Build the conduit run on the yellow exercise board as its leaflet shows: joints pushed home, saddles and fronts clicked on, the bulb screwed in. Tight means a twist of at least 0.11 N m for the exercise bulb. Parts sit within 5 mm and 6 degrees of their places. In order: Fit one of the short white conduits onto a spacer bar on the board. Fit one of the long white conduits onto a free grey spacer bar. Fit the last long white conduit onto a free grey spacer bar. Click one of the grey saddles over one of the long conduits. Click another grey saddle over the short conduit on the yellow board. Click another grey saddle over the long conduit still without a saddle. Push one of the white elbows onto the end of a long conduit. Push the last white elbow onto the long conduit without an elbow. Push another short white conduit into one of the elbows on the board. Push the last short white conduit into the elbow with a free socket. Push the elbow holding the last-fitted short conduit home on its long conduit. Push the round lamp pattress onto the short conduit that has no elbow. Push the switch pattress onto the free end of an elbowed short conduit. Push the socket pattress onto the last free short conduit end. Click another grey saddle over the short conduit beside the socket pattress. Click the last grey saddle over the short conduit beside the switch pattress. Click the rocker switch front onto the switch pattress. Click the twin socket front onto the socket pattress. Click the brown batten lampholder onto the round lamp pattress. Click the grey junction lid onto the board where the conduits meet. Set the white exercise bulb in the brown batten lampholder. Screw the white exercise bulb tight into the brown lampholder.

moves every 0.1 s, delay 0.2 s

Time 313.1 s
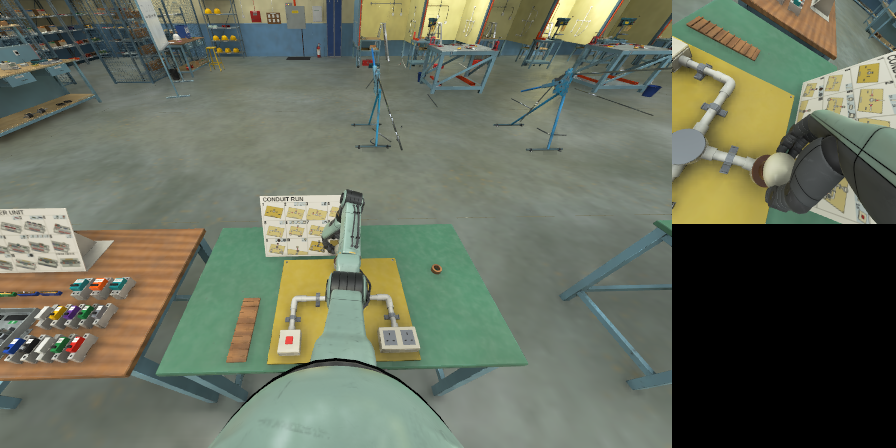C545 R504691404532594486413534536050t519517649i531585650m508587650r487550572e508635320 E500545

R503501501501539500500
R503501500500539499500
R503501500500540499500r500501499
R503502500500539499500
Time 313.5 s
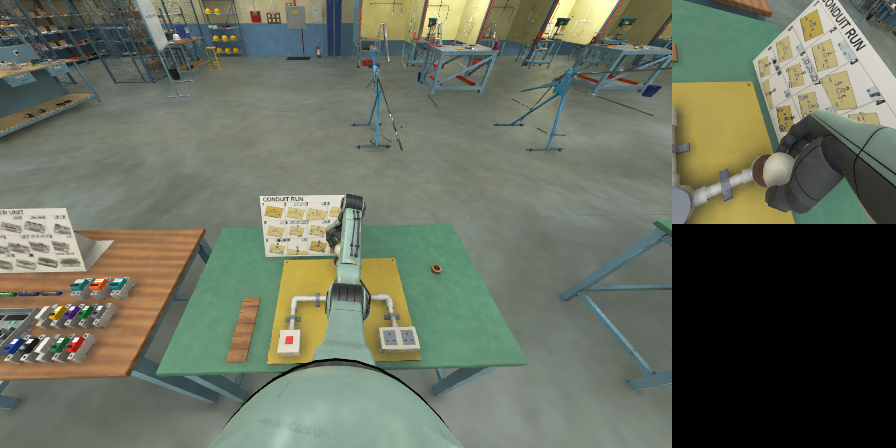C545 R504691405517594471450534580050t519517649i531585650m508587650r487551568e507641314 E500545

R503502499500539499500
R503502499499538500500
R503502498499538500500
R502502497499538499500
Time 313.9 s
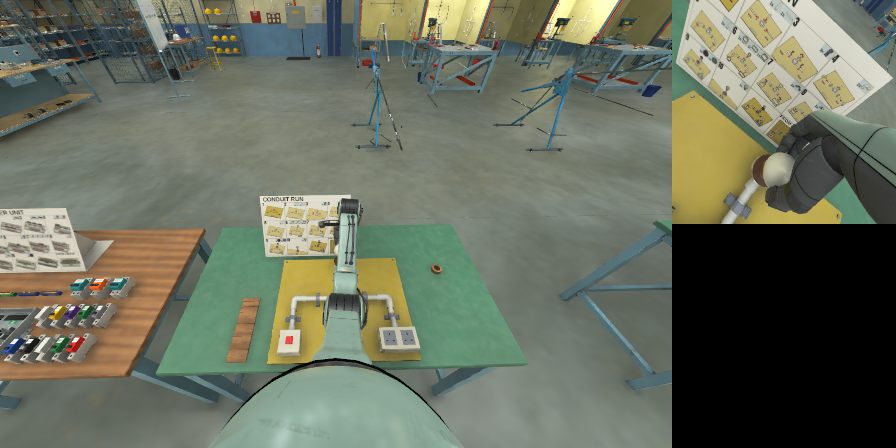C545 R505691405498594467504533594050t519517649i531585650m508586650r487551568e505644311 E500545

R502502497499538499500
R502502497499538499500
R501501496499539499500
R501501496499539500500
